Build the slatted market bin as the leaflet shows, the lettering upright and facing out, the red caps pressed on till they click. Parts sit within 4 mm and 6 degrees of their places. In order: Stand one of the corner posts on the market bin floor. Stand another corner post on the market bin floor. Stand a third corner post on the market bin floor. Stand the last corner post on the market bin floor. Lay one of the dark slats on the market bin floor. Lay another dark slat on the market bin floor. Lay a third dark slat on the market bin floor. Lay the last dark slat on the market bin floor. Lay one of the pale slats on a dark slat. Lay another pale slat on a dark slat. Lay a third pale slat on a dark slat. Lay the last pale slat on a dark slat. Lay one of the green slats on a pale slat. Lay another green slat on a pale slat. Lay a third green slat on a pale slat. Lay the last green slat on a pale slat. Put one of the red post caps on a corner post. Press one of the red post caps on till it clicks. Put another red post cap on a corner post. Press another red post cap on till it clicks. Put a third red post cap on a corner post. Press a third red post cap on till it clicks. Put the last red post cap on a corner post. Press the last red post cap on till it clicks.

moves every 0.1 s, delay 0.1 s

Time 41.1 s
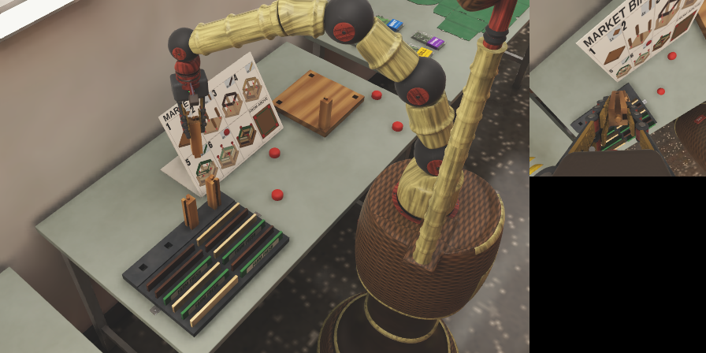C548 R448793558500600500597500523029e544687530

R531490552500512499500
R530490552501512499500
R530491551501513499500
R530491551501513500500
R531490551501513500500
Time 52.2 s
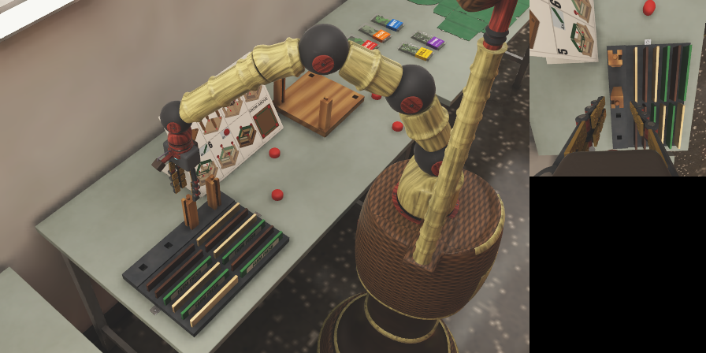C548 R439830524501600500577499436050e527702518

R500524500
R502525500
R502524500
R502520501
R501514501
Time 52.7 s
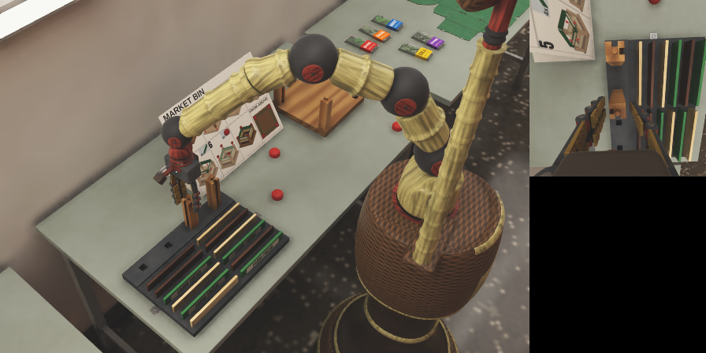C548 R439842524501600500577499436050e522708518

R502507501
R502501500
hold
R501497500500500501468
hold
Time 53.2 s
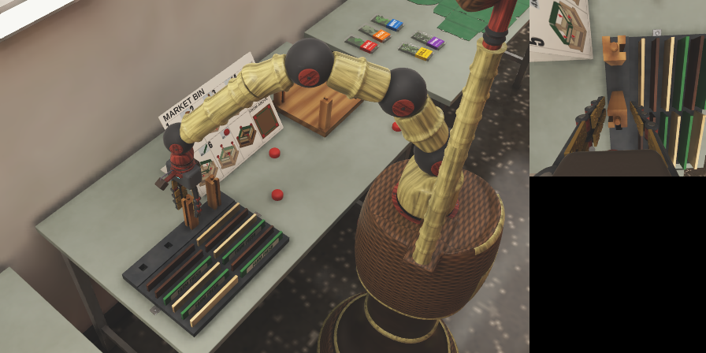C548 R439845524500600500577500436050e521709518

hold
hold
hold
hold
hold
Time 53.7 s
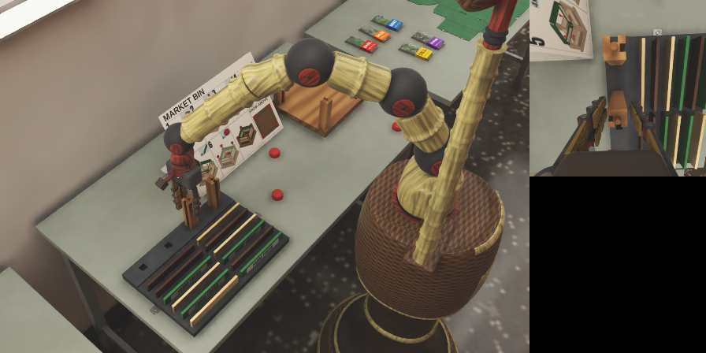C548 R439845524500600500577500436035e521709518

hold
hold
hold
hold
hold
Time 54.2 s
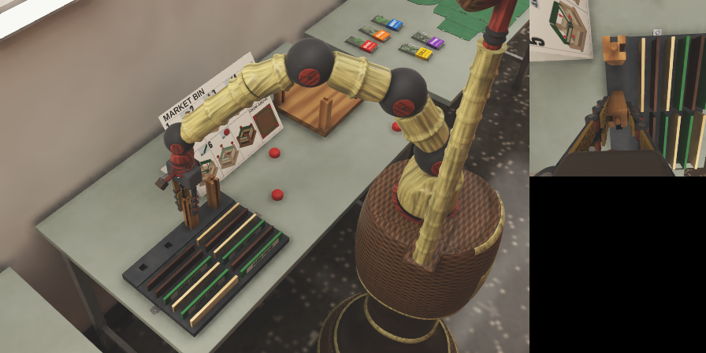C548 R439845524500600500577500436029e521709518

R501496500
R501488500
R501479500
R502473501
R503471501
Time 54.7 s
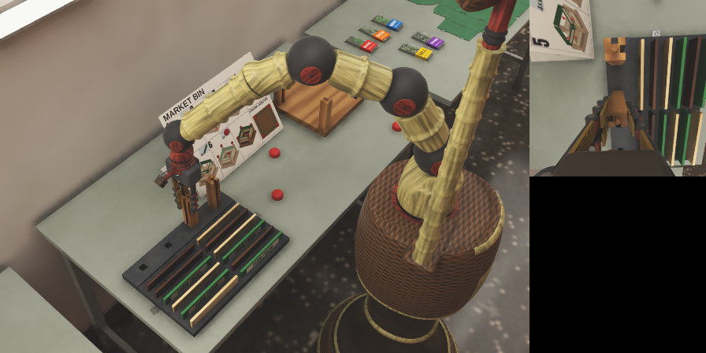C548 R439840524500600500577500436029e524706518

R502465501
R501458500
R501449500
R502445501
R506448505
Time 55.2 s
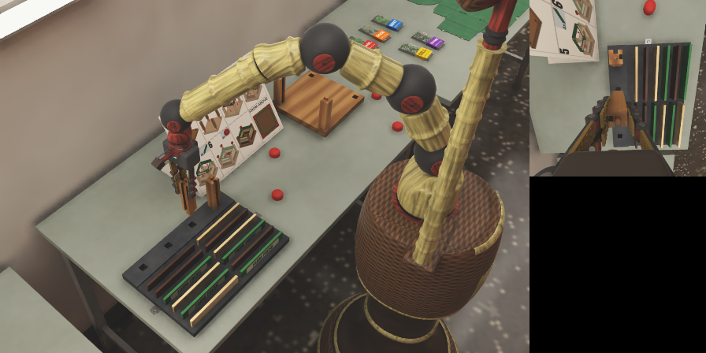C548 R439820524499600500577500436029e532696517

R511456511
R522467522
R532475533
R539484540
R541490541500500499500
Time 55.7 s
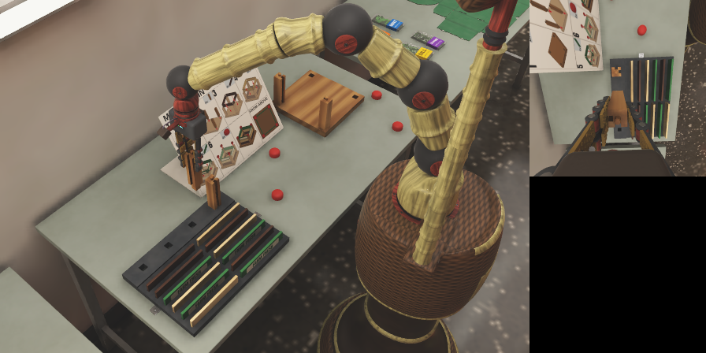C548 R450802536499600500577500436029e545685522

R541495541
R540497541
R540498542
R541499542
R542499542
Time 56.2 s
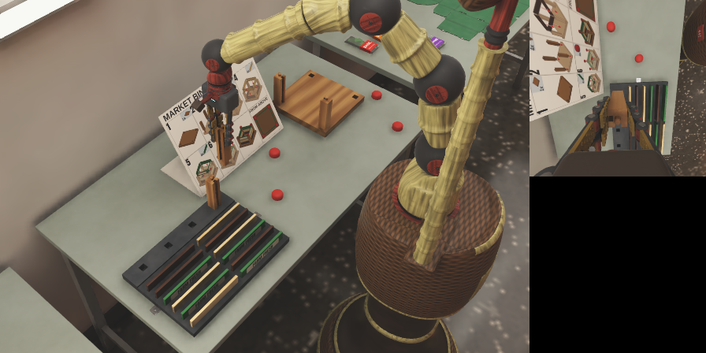C548 R470801558500600499577500436029e558680528

R541499543
R541499543
R541499542
R541499542
R541499542
